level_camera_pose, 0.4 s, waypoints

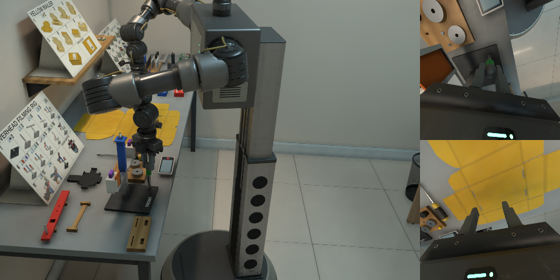R -303 815 1813, 0 100 0, 20 0 98, 53. L -198 879 1309, 0 100 0, 80 0 -59, 23. Base. Camera 1002, 2 50 86, 100 -4 0
R424704703500600500520500598053 L450720577500600500580500441023 B500500500

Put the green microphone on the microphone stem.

L450721577500600500581500441000
